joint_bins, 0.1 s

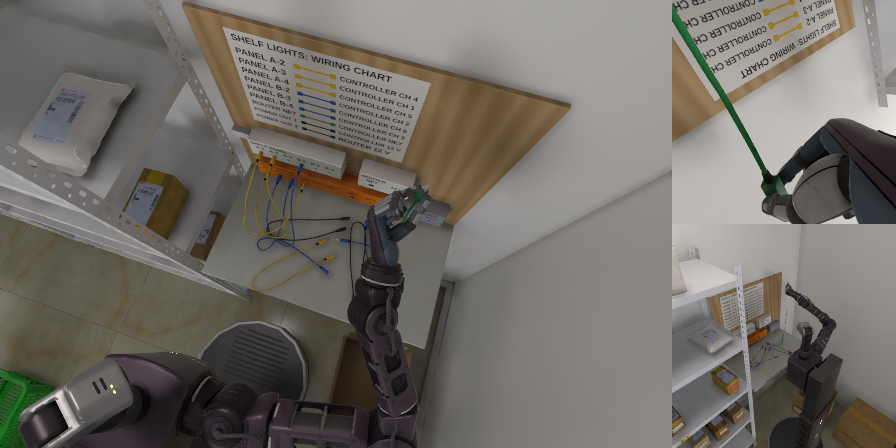R joints 111 80 -70 112 35 -30 -45, 498 -369 1481, 72 -51 47, 54 84 7, 2, tips 12 28 105, 13 48 106, 6 38 54, -9 36 48, -18 34 44. Torso joints 697. Base. Camera 250 -314 1977, 31 10 -94, 31 -95 1

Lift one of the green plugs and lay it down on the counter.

151 109 120 106 124 122 126 0 128 128 128 128 128 128 128 128 128 128 128 128 128 128 128 127 128 128 128
